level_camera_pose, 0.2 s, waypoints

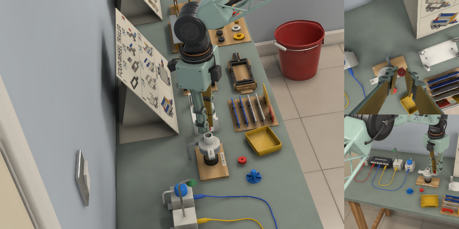R -49 1081 1293, 0 100 0, 40 0 92, 24. Camera 1196, -9 62 78, 99 14 0
R488770573500600500540500592024

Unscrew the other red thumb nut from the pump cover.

R488769573500600500540500592000
